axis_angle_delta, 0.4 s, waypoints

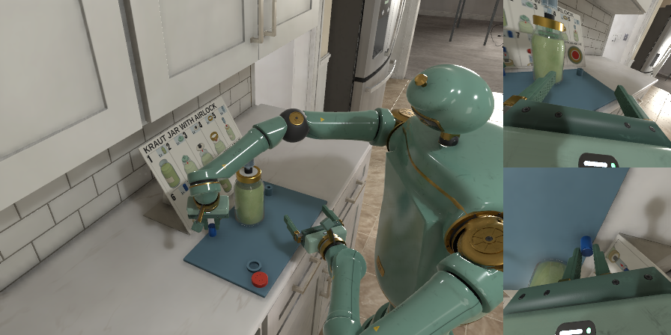R 612 -139 965, 0 -31 -95, 100 -1 0, 22. L 339 -121 1011, 34 -94 0, -94 -34 0, 110. Base. Camera 493 724 1730, 0 -84 -55, -100 1 -2

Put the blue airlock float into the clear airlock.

right position: -0.2 -0.1 1.7; rotation: 0.41 -0.89 0.18 0.1; gripper: 1.0
left position: 0.0 0.0 0.0
